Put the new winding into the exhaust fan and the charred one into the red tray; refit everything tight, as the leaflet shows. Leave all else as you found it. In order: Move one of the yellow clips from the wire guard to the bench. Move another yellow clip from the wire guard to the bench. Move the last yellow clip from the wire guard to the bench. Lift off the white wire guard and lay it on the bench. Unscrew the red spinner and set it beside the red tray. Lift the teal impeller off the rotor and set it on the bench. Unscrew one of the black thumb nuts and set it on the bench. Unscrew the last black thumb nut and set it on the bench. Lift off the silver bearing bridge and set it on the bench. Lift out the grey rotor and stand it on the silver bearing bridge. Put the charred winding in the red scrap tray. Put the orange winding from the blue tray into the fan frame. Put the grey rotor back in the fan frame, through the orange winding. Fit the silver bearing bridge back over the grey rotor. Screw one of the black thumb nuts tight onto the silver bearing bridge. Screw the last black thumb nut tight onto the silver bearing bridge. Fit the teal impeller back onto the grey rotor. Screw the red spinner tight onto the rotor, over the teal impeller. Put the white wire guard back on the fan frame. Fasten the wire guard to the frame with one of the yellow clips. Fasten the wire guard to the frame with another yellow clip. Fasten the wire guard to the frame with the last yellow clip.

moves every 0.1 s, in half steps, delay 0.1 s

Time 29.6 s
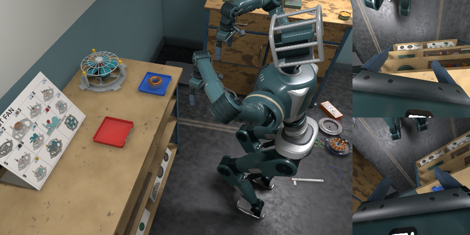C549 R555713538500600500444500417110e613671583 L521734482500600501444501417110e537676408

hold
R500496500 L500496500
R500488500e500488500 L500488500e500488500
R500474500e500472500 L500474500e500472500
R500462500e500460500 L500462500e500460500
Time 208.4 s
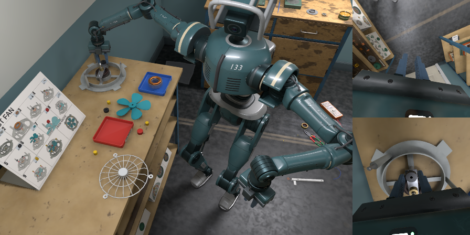C549 R391754575500600500600500493034e463677582 L556734352500600500558500418020e628688374

R500500500499616502500
R500500500497610501500
R500500500498570499500
R500500500500528500500
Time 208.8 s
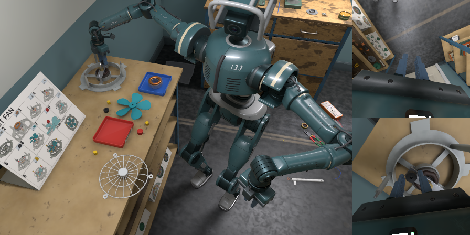C549 R391754575499600499563500423034e463677582 L556734352500600500558500418020e628689374

hold
R502500501500500500466
R500500500
hold
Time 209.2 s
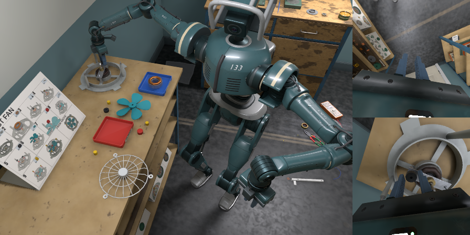C549 R391754575499600499553500415030e463676582 L556734352500600500558500418020e628688374

hold
hold
hold
R498500499500454500500
R498500499500406500500
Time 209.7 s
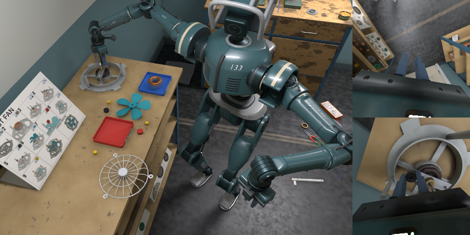C549 R391754575500600499555500417025e463676582 L556734352500600500558500418020e628688374

R498500499500384500500
R500500500500384500500
R500500500500384500500e501508503
R500500500502382501500
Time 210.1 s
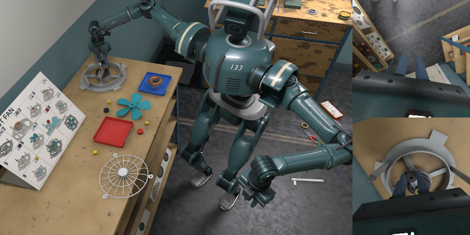C549 R391754575500600499598500483025e463677582 L556734352500600500558500418020e628688374

R498500499502382501500
R500500500500384500500
R500500500500384500500
R500500500502384501500
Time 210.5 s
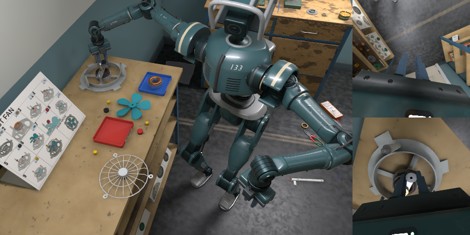C549 R391754575500600499579501561025e463678582 L556734352500600500558500418020e628688374

R501500498500384500500e502508504
R500500500500384500500
R500500500500382500500
R500500500500382500500
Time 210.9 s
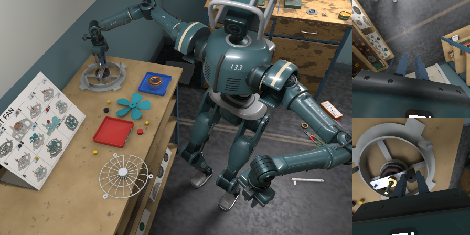C549 R391754575500600499507501600025e463679583 L556734352500600500558500418020e628688374

R500500500500384500500
R500500500500384500500
R500500500500384500500e505506503
R500500500500384500500
